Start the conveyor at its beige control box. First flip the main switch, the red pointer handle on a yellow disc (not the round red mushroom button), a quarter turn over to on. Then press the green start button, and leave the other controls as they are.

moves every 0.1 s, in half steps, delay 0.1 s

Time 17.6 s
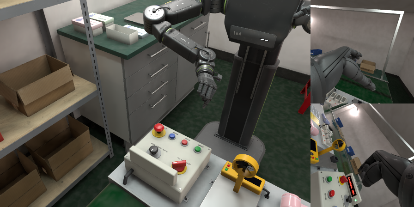C538 R543630412467572438523443421000t518537568i515540604m505537563r492534555l481533550e498589508 L588543386415546476494536593081t513510603i518411604m503411605r489410602l476412586e698534430

Rt497486531i500530504m499508525r500499518l501498510
Rt495462535i501538502m498532539r498519541l500507531
Rt496457523i503534498m499545534r497549543l496533540
Rt498465507i504523496m499543518r498552528l494552527
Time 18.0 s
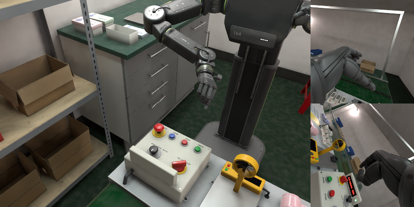C538 R543630412467572438523443421016t515526597i514566608m504544588r491533575l481530562e498589508 L588543386415546476494536593081t513510603i518411604m503411605r489410602l476412586e698534430

Rt499482498m500526503r500536507l497546507
Ri501507498m500512499r501518498
Rm500505499l500511495
Rr500505499
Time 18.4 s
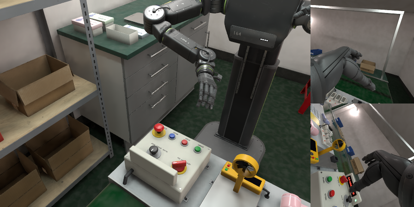C538 R543630412467572438523443421080t513490603i518588605m503588605r490587603l477583588e498589508 L588543386415546476494536593081t513510603i518411604m503411605r489410602l476412586e698534430

hold
hold
hold
hold
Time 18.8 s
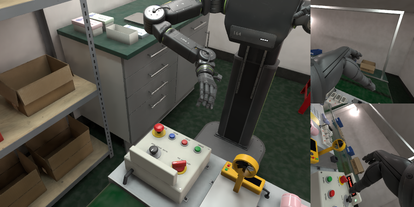C538 R543630412467572438523443421080t512490603i518589604m503589605r490590602l476588586e498589508 L588543386415546476494536593081t513510603i518411604m503411605r489410602l476412586e698534430

hold
hold
hold
hold
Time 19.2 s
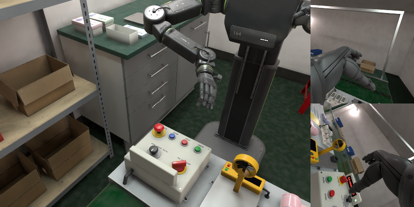C538 R543630412467572438523443421080t512490603i518589604m503589605r490590602l476588586e498589508 L588543386415546476494536593081t513510603i518411604m503411605r489410602l476412586e698534430

hold
hold
hold
hold
